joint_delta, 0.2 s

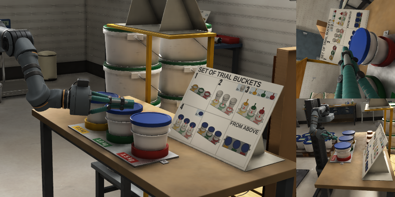R joints 64 24 83 58 -46 -81 89, 401 -744 183, 88 -47 -8, -44 -75 -49, 2. Torso joints 803. Base. Camera -442 -2096 606, 54 80 -25, 83 -56 2

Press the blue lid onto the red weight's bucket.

R516441482448402629548499 B500500500
